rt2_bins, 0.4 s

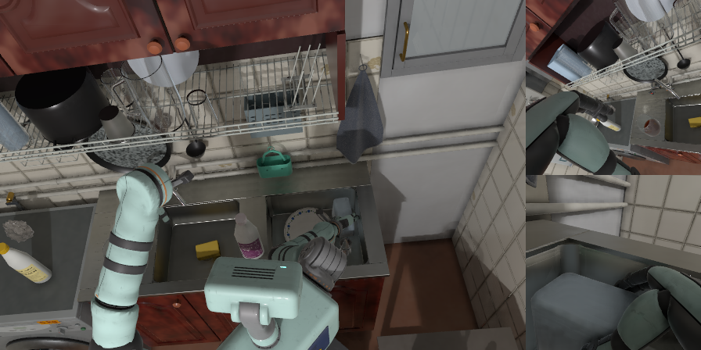R 240 -622 837, 46 -45 -77, -65 -76 6, 65, tips 13 1 104, 18 79 106, 4 78 106. L 282 -8 1706, 0 0 -100, -100 0 0, 81, tips 13 10 103, 18 -89 104, 3 -89 105. Camera -302 108 2485, 47 -33 -82, -72 -68 -14

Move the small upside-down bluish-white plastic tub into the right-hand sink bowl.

0 129 128 144 129 128 128 0 128 119 128 128 134 128 128 136 128 128 127 128 128 128 128 0 128 128 128 128 128 128 128 128 128
